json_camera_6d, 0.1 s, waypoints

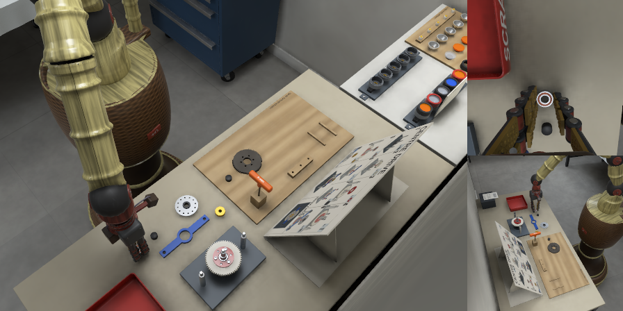R -254 239 1063, -1 56 83, -69 -60 40, 25. Base. Camera 1039, 1 -56 -83
{"arm": {"position": [-0.254, 0.239, 1.063], "rotation": [-0.722, 0.567, -0.396, -0.691, -0.604, 0.396], "gripper": 0.025}, "base": [0.000, 0.000, 0.000]}

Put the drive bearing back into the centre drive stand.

{"arm": {"position": [-0.245, 0.205, 1.010], "rotation": [-0.722, 0.566, -0.397, -0.691, -0.603, 0.398], "gripper": 0.001}, "base": [0.000, -0.001, 0.000]}
